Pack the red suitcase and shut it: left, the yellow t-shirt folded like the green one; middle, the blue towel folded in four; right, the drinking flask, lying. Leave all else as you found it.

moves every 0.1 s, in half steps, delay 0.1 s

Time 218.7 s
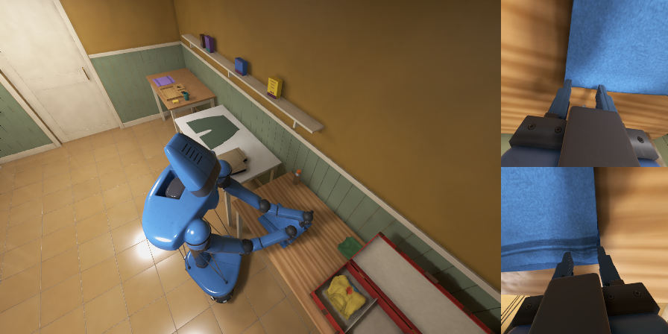C547 R576882412500599514563511423044e500837382 L614882443508598520437489577044e531823451

R503504490499502498500 L502502483
R504506489 L504506479500504497500
R504510492500502500500 L503508485
R502510496500502500500 L501510492500502500500
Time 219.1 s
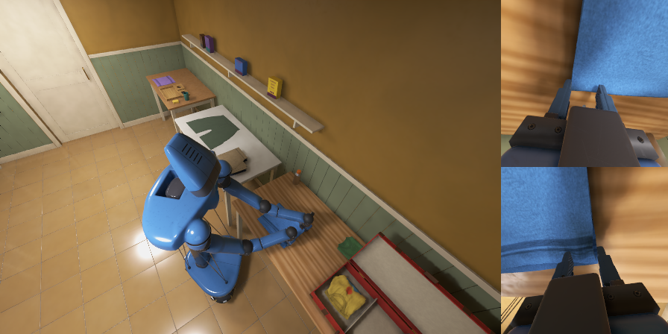C547 R577884410501599513562510422044e500837381 L615884439510597520439490578044e532821449

R500514497 L502514496500502500500
R499518498 L500518500
R500516500 L498516501
R500512500 L500512500
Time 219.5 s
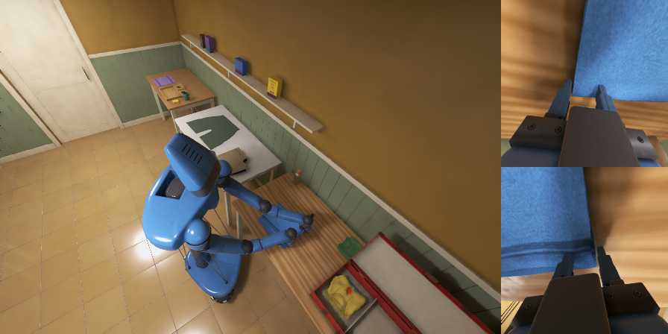C547 R577887409501599513561510422044e499837381 L615887439510597520439490579044e533820449

hold
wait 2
R498500501
L500500500
R500506500 L500506500
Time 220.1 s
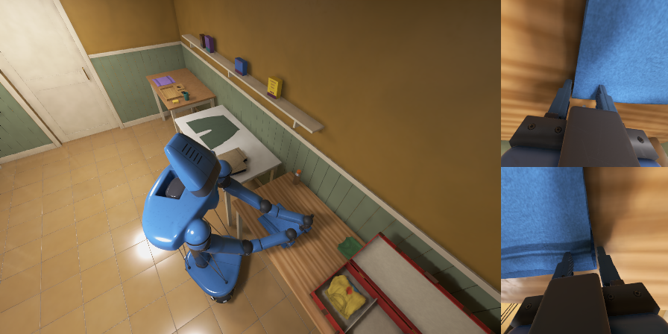C547 R577888409501599513561510422044e499837381 L615888439510597520439490579044e533820449

R500510500 L498508501
R500508500 L498508501
R498508501 L501506502
L501506502
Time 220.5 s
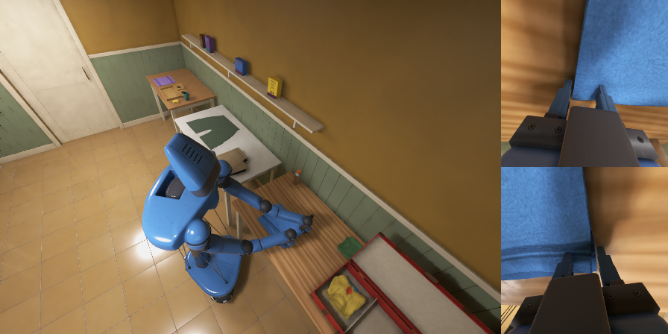C547 R577889409501599513561510422044e499837381 L615889439510597520439490579044e533819449

R500504500
hold
R500506500
hold
R498506501500500500492 L500504503500500500492
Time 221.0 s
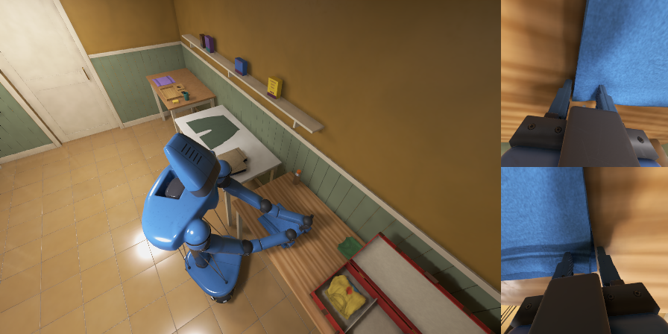C547 R577890409501599514561510422044e499837381 L615889439510597520439490579044e534818449

R498506504 L498504504
R496506505500502500490 L496504505500500500485
R496506505499502498490 L496504508
R495506506499500498490 L496506508500500500490
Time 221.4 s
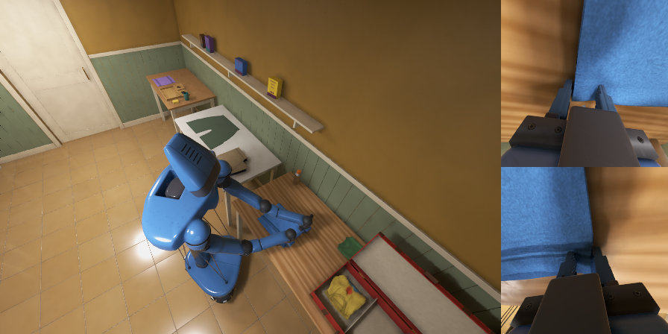C547 R576889410501599514561511421028e499837381 L614889440510597521439490579036e533820449

R495506506500500500494 L496506505500500500491
R495506506498500501490 L495506506500500500490
R495508506 L495506506500500500490
R494508505500500500494 L495506506
